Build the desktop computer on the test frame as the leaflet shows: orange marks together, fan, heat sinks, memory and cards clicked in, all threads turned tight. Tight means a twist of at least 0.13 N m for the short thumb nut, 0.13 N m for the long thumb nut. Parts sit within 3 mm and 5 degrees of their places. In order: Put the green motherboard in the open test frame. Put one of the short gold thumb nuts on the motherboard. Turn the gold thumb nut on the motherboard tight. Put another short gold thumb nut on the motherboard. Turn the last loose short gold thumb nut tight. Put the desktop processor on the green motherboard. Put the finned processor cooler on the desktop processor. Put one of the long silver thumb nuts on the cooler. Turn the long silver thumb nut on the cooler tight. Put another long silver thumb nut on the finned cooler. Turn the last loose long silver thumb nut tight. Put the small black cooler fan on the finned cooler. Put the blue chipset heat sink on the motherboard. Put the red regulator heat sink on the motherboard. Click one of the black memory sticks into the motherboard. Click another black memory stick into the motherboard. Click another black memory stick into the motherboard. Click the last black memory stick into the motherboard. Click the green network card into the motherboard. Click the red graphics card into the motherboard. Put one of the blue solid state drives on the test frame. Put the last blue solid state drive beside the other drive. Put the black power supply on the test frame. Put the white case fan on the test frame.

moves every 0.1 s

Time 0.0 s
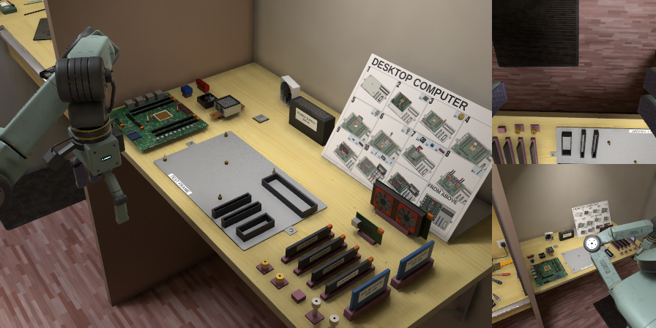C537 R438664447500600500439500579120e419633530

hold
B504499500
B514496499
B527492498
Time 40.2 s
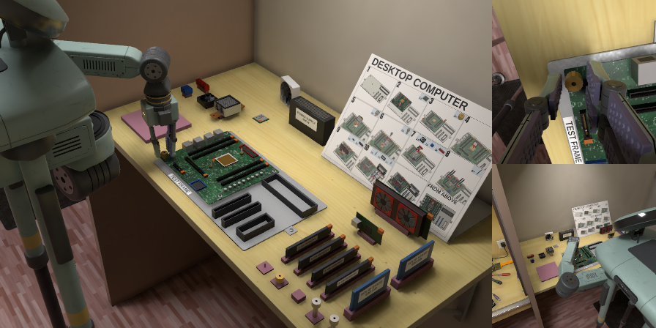C537 R448715561500600499585500553024e358650554

R500500500500443500486
R500500500500465500500
R500500500500487500500
hold
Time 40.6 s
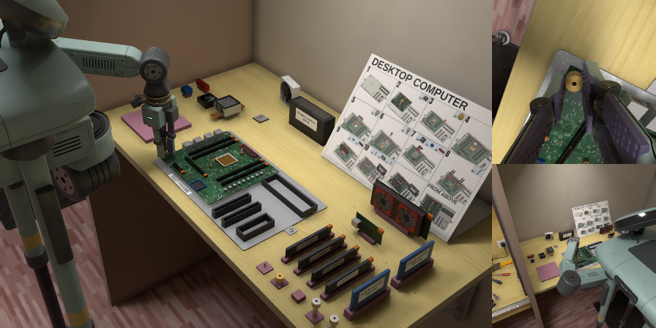C537 R448716561500600500545500589017e358646552

hold
hold
R500500501500501500493
hold
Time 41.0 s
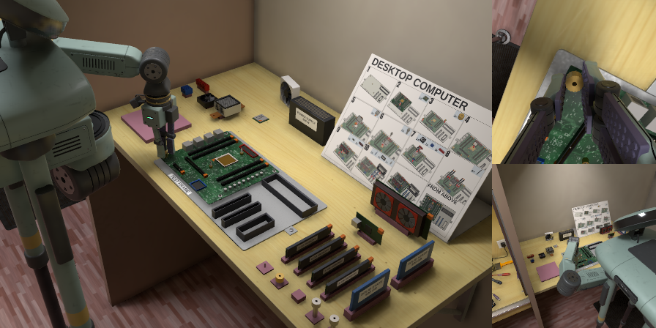C537 R448716561500600499545500589016e358646552

R500500501500500500504
hold
hold
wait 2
R500500501500522500500
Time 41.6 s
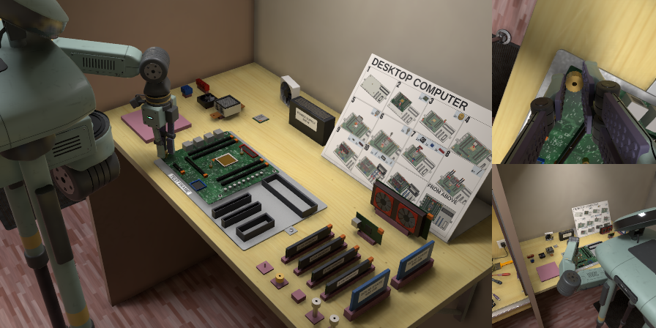C537 R448716561500600499545501589016e358646552

R500500501500545500500e498523510
R500500501500553499500
R501500501500554499500
R501500501501555500500
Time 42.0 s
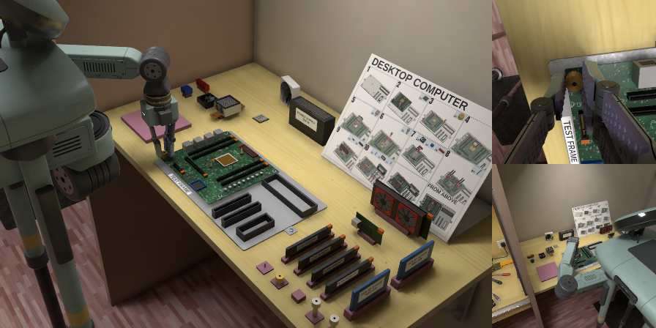C537 R448716561500600498592501538016e357655556

R501500501501555500500
R501500501500554499500e502526509
R501500500500555499500
R501500500500555499500
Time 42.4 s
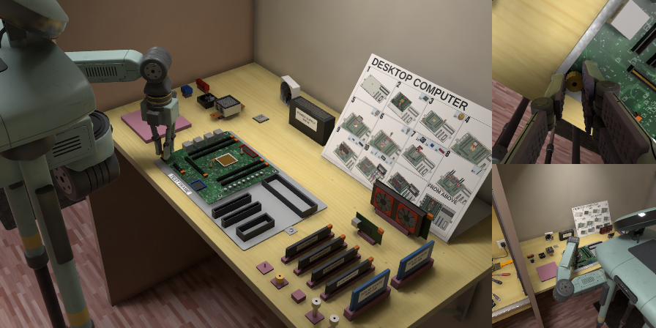C537 R448716561499600499592501460016e358665560

R501500500500556500500e501506503
R501500500500554500500e501500501
R501500500500555500500e500498500
R501500500500555500500e499499500
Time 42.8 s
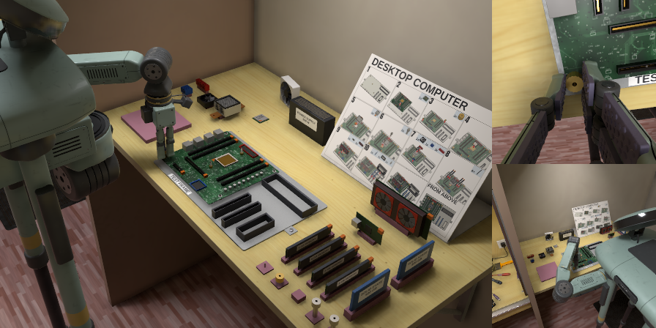C537 R448716561499600500535500406016e359667561

R501500500500555500500
R501500500500554500500e500500500
R501500500500555500500e499498499
R500500500500554500500e498497498
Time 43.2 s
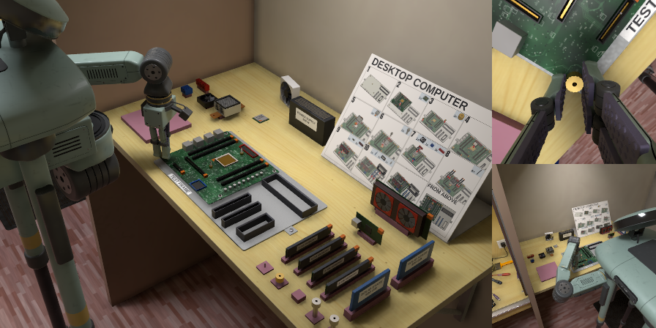C537 R448716561499600501466500406016e359667561

R500500500500553500500e497498498
R500500500500544500500
R500500500500535500500
R500500500500531500500e500499499
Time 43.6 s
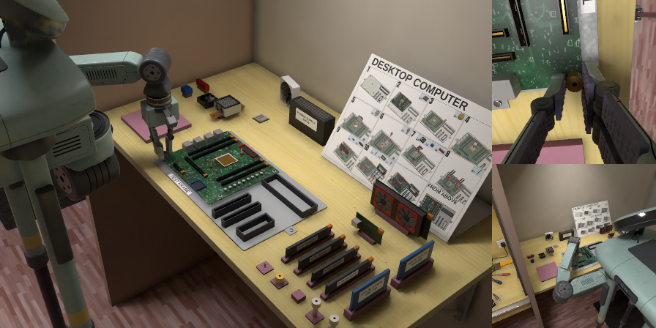C537 R448716561500600501410500456016e359669561

R500500500500529500500e499492497
R500500500500529500500
R500500500500529500500
R500500500500530500500e501508502
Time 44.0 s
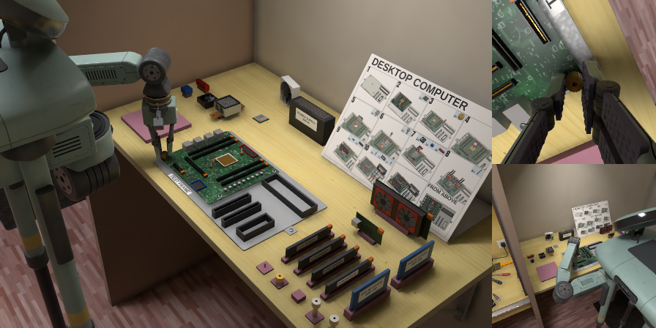C537 R448716561500600501400500498016e358669561

R500500500500530500500e500497499
R500500500500529500500e499491497
R500500500500528500500
R500500501500522500500
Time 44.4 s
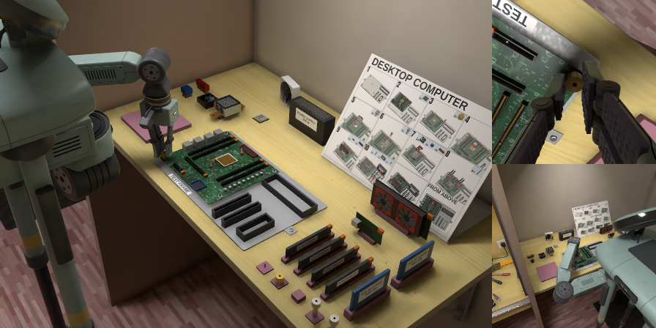C537 R448716561501600501407500536016e358668560

R500500500500490500500
hold
hold
hold
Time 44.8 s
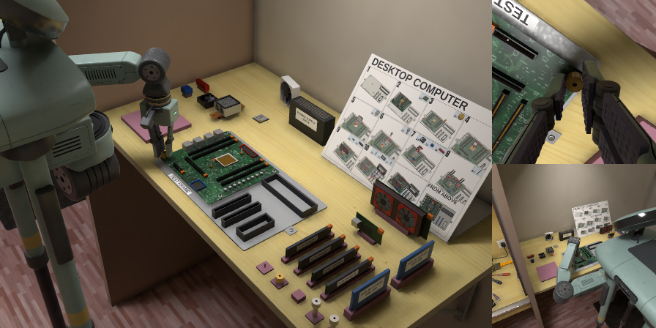C537 R448716561501600501405500533015e358668560

hold
R500500500500500500511
hold
hold
hold
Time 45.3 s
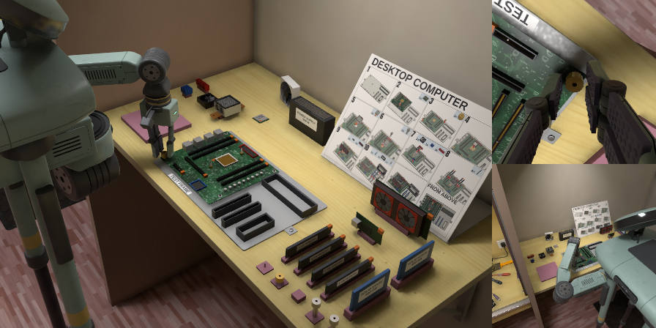C537 R448716561501600501406500533027e358668560

hold
hold
R501495498500498500500
R504485494500496500500
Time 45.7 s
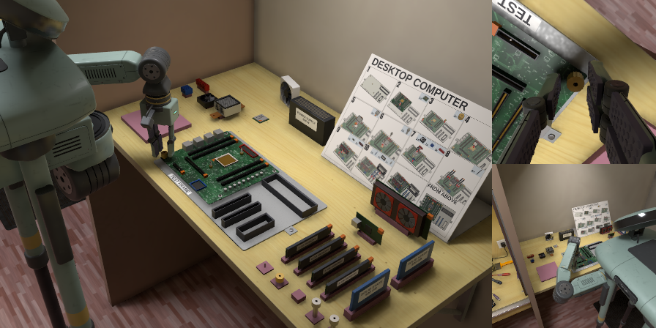C537 R448714560501600501405500531027e358667560

R512479484500490500504
R523483467500479500500
R531490454499471500500
R534495448499467500500
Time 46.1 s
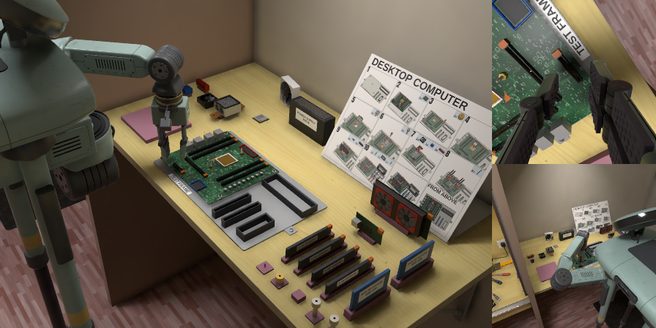C537 R457708548500600501400500505031e368655564

R536498446499466499500e555469519
R536499446499466499500e568491527
R536499447499466499500e578506530
R536499446499466499500e583502521
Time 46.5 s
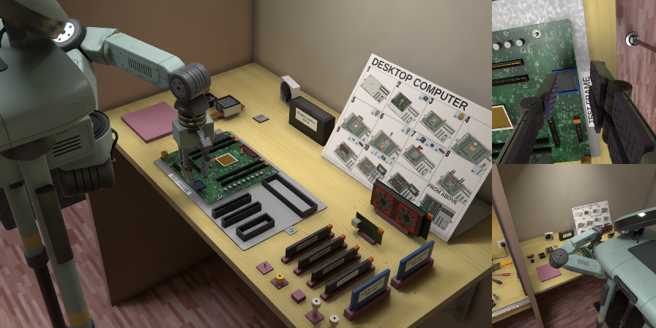C537 R474707522500600502413501450031e397647574

R535498447499466499500e585501510
R536498445499465499500e591505502
R537499446498466499500e588506492
R536499448498467499500e580502482
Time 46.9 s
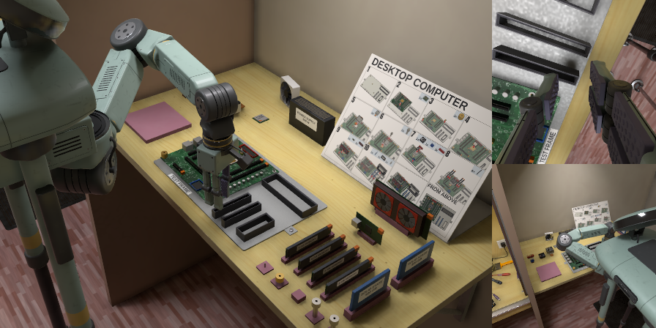C537 R489706499500600501448501414031e434647575

R537498446499465499500e578501474
R536498447499466500500e572503468
R537498446499466500500e567505463
R536499446499466499500e559503458
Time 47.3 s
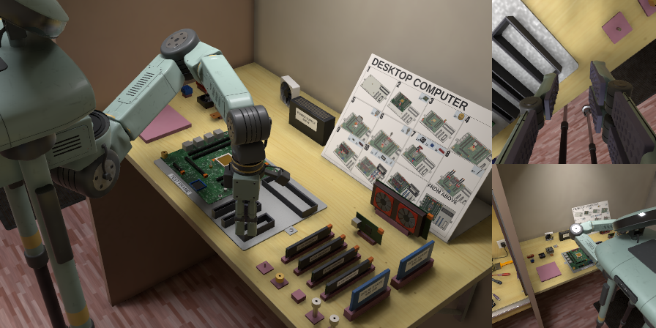C537 R504705475499600500497500400031e466648561

R535501448500466499500e551503456
R535503449500467499500e546506455
R530509457499472499500
R520518473499482499500
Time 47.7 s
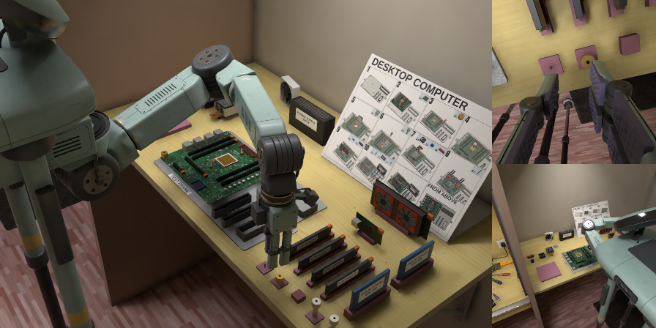C537 R517708455499600500539501408031e486649542

R511518487499491499500
R504510497
R501503500500499499500
hold
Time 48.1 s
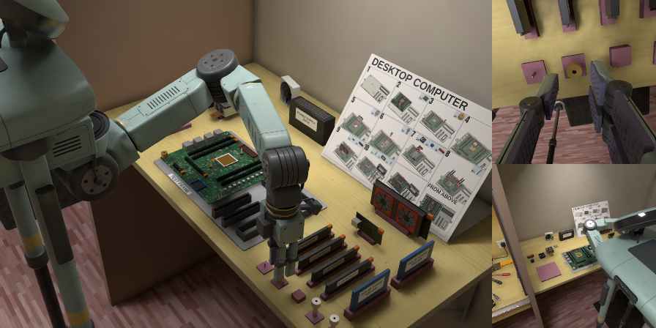C537 R519712453500600500544500410031e488650538

hold
R502508501
R503516501
R501515500
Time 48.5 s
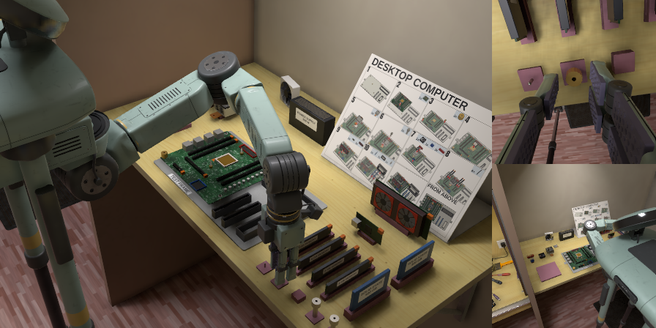C537 R519716454500600500544500410031e489651539

R500511500499501500477
R500506500
R500503501500500500500
hold
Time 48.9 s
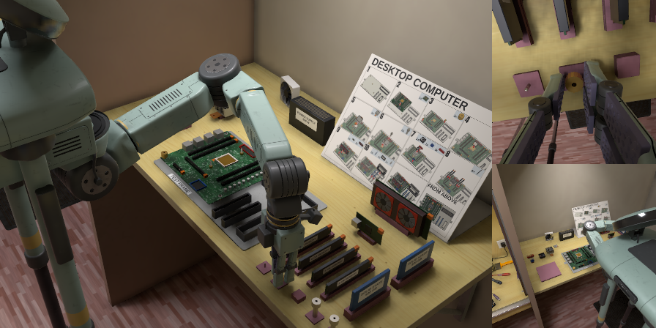C537 R519718454500600500543500410016e489653539

hold
hold
hold
hold
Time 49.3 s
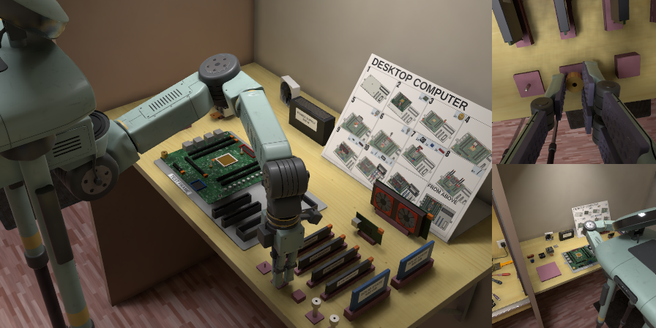C537 R519718454500600500543500410016e489653539

R500489501500499500500
R500478504500497500500
R500473520500488500500
R501475538500478500500e476491527
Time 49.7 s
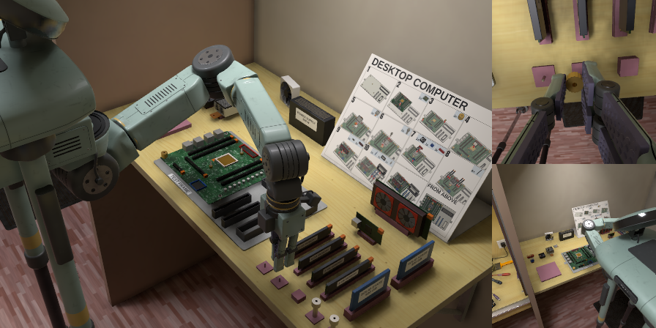C537 R519709460501600500554499416015e486649541

R501482553500471500500e472506537
R500491558500468501500e468509539
R500496561500465501500e462501535
R500498562501465501500e458496532
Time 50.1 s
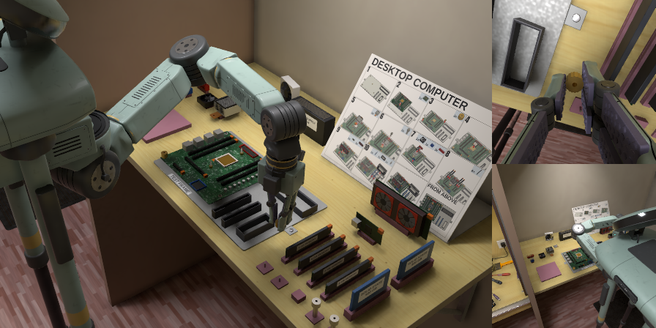C537 R520705484500600499587499451015e471650558

R500499562501465501500e458496528
R500499562501465500500e458496524
R500499562501465500500
R501499561501465500500
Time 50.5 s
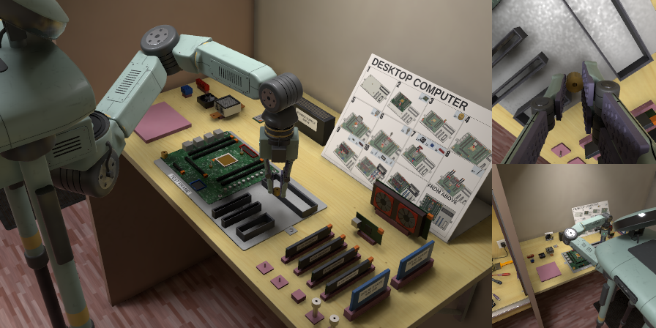C537 R520705512500600500600500502015e453649569

R501499560500466500500
R500499560500466500500
R500502559501466500500
R500507555501468500500
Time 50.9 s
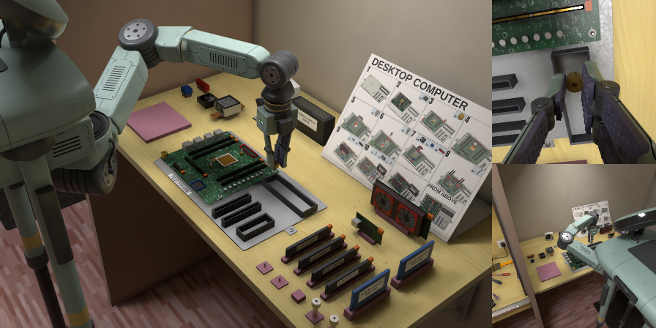C537 R520705534500600500589500546015e439647574

R500515538501478500500
R500519520501489500500e495510505
R501513508501496500500
hold
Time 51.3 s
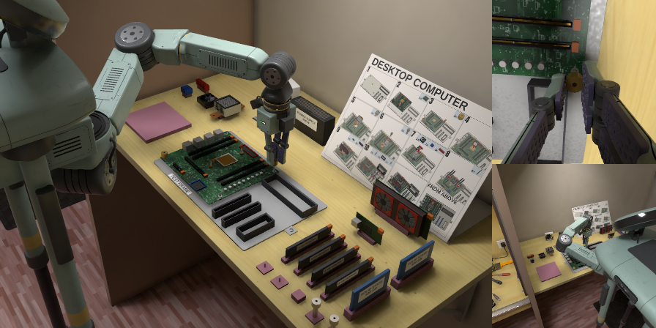C537 R520711546500600500577500564015e435650576

hold
hold
R500500499
R500502499
R500504500
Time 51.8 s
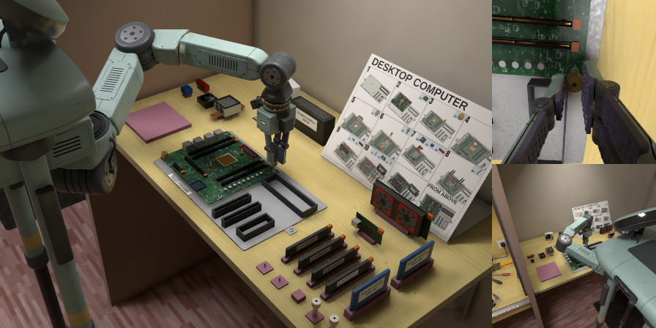C537 R520711545500600501577500564015e435650576

R500505500
R500505500
R500505500
R500505500
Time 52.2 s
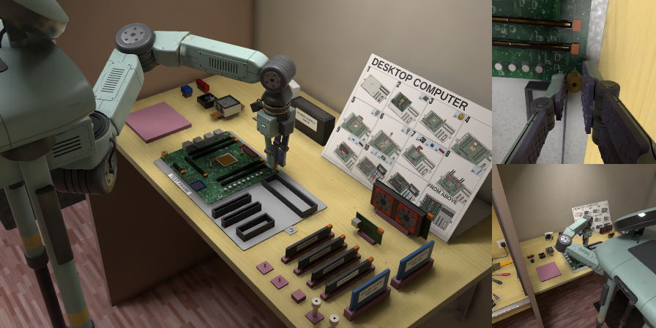C537 R520713545500600500577500564015e436651576

R500505500
R500505500
R500504500
hold
